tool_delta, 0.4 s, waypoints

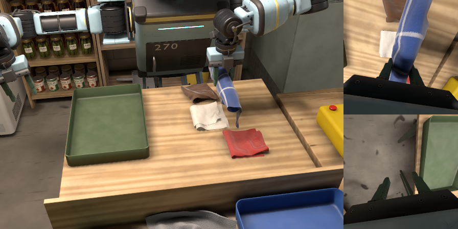R -493 674 967, 17 99 3, 94 -17 30, 60. L 163 669 1022, 1 100 1, 99 -1 13, 40. Base. Camera 832, -1 62 78, 100 1 0

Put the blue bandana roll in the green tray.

R500500500500500500500 L504436496501500499495 B499500500
